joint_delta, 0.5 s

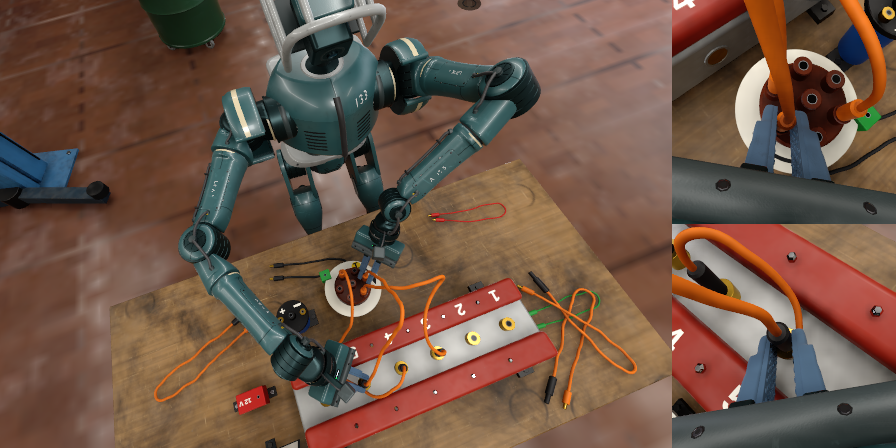R joints 85 33 -84 60 -77 55 151, 678 -162 936, 40 49 -78, 76 -65 -1, 15. L joints 122 12 -127 109 77 -27 59, 462 -62 941, 38 -46 -80, -77 -64 0, 14. Torso joints 344. Base. Camera 662 -157 1711, -43 9 -90, 34 94 -7

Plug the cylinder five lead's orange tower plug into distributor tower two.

R501500500499503506500485 L507498506495549491461487 T499 B500500500
